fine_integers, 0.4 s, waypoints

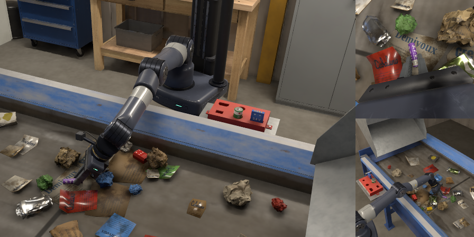R 810 109 20, 40 -46 -80, -75 -67 1, 17. Camera 1481 904 914, -71 -45 -54, -56 83 5
81028,10940,2023,25068,-11178,8385,1684

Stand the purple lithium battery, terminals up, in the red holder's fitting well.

78834,12563,15215,26600,-11757,8324,13
